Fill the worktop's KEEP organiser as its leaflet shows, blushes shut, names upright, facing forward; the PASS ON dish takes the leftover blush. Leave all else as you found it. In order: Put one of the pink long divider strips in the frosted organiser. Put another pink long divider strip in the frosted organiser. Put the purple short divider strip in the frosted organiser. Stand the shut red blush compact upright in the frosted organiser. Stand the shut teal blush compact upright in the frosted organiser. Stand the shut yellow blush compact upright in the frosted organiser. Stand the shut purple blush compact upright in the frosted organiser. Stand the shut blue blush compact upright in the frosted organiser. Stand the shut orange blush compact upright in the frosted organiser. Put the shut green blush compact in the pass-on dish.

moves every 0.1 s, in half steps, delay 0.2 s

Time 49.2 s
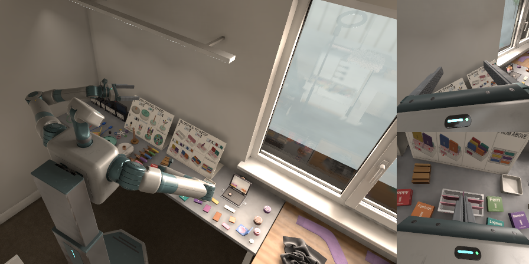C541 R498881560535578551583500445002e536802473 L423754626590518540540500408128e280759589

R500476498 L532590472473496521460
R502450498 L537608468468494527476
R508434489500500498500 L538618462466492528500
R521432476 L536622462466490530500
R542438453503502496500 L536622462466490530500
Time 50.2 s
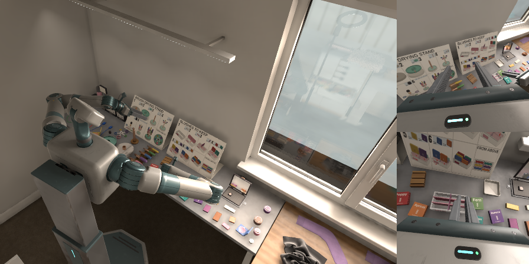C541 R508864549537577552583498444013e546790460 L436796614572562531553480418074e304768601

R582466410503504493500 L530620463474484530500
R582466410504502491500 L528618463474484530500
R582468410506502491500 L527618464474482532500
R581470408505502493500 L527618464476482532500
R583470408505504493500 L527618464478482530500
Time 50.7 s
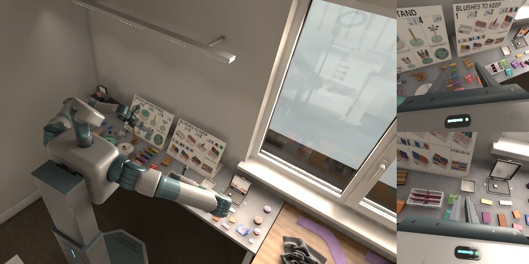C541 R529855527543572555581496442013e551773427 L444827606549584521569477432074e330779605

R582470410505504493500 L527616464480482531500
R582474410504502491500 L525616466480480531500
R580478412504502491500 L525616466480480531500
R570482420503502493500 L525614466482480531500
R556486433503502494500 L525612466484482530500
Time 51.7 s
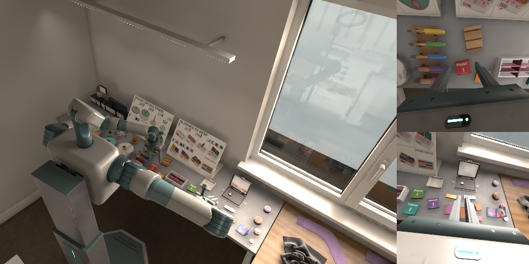C541 R558848495551565557579492439013e543748396 L456877591503600501591498458074e370797594

hold
L498498498
hold
hold
hold
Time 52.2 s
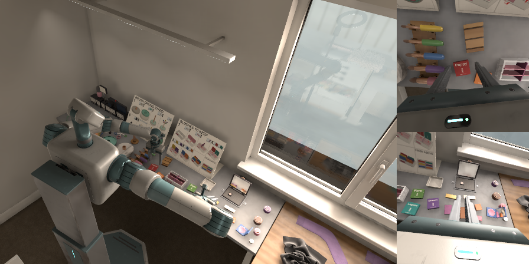C541 R558848495551564557579492439013e543748396 L456880591500600500592500460074e372798593

hold
hold
hold
R494496501 L496496499
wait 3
L496518501500496500500
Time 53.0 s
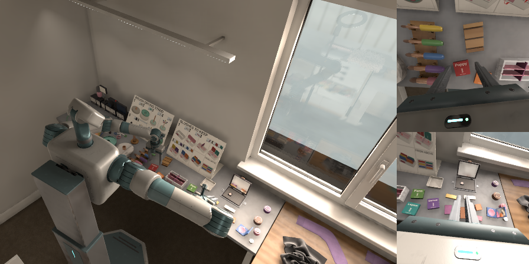C541 R558848495551564557578492439013e543748396 L456879591500600500592500460074e372798593

L493538503500492500500
L493548503
L493542503500494500500
L496536501
L496530499
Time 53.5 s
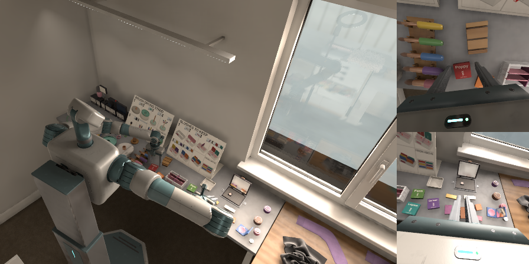C541 R558848495551565557579492439013e543748396 L456886591500600500593500463074e372800591

L496520499
hold
hold
L498498500
hold
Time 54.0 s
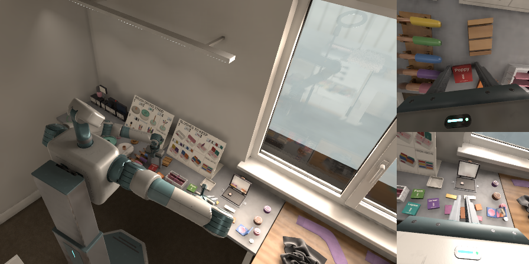C541 R558848495551565557579492439013e543748396 L455891591500600500593500464074e373803589

hold
L498498500500500500460
L498498500500500500460
L498498500500500500460
L498498500500500500490
L498486500500500498490
L498466500500500498490
L500444498
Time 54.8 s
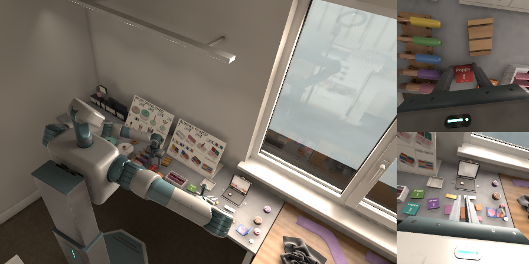C541 R558848495551565557579492439013e543748396 L455891591499600500593500464057e373803589

L503434494502502498500
L514430490514504492500
L529430485530506483500
L541432479544506474500
L549436477551508469500
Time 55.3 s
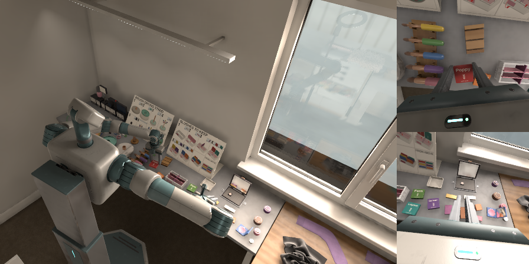C541 R558848495551565557579492439013e543748396 L457879590503600505593499463057e371799593

L552444473553508467500
L554454472555508468500
L555460470555508468500
L555464468557508468500
L555468470557508468500
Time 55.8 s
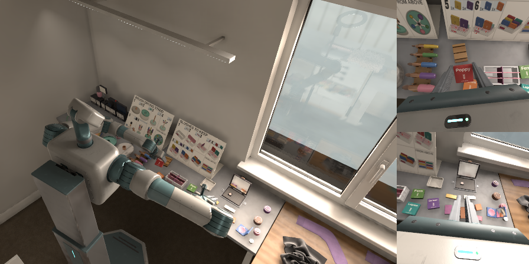C541 R558848495551565557579492439013e543748396 L470865584530583546589493455057e375800591

L553470467559506469500
L551474467559506471500
L550478465559506471500
L550488463559504471500
L548496462559504471500
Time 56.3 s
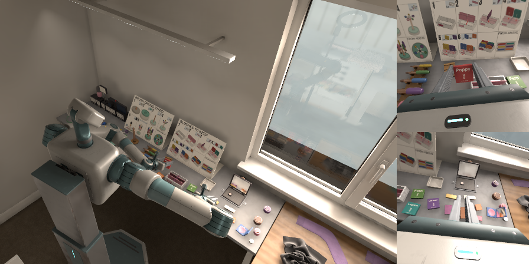C541 R558848495551565557578492439013e543748396 L482860578547550572585494448057e384806583

L544504462556502472500
L537510466547502476500e538556409
L525510474534502484500e520548426
hold
L501500496507502497500
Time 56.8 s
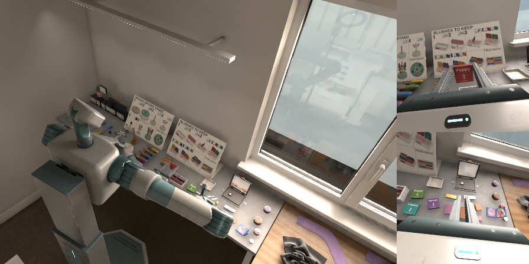C541 R558848495551565557578492439013e543748396 L492861570555506583584499445057e397817564

hold
hold
hold
hold
hold
L496498499
